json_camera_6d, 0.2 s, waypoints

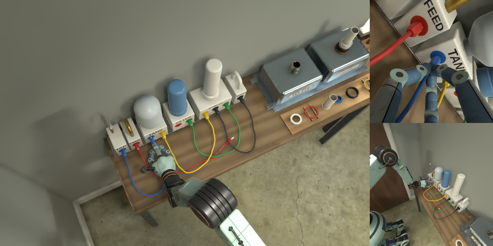R -122 98 1417, -40 -64 66, 70 -68 -24, 0, tips 0 -7 147, 2 3 146, -9 5 147. Base. Camera 1414, -1 -36 -93
{"arm": {"position": [-0.122, 0.098, 1.417], "rotation": [-0.597, -0.366, -0.714, 0.698, -0.676, -0.236], "gripper": 0.000, "thumb": [0.000, -0.007, 0.147], "index": [0.002, 0.003, 0.146], "middle": [-0.009, 0.005, 0.147]}, "base": [0.000, 0.000, 0.000]}

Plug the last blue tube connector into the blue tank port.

{"arm": {"position": [-0.131, 0.081, 1.423], "rotation": [-0.593, -0.361, -0.720, 0.700, -0.673, -0.238], "gripper": 0.001, "thumb": [0.000, 0.006, 0.140], "index": [-0.011, -0.006, 0.137], "middle": [0.006, -0.003, 0.137]}, "base": [0.000, 0.000, 0.000]}
